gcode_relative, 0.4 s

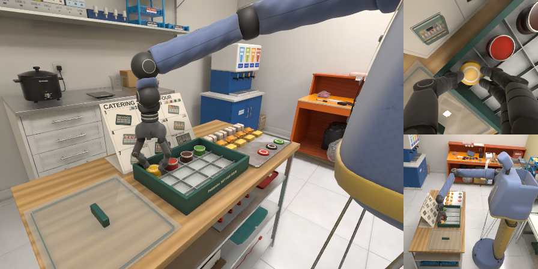R 745 41 66, 0 -1 -100, -66 -75 0, 33, tips 0 -26 176, 15 29 178, -15 30 178. Base. Camera 132 407 471, 65 -66 -37, -71 -71 3

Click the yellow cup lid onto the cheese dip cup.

G91 G1 X-0.6 Y0.2 Z11.0 A0.0 B0.0 C0.0 S17.9
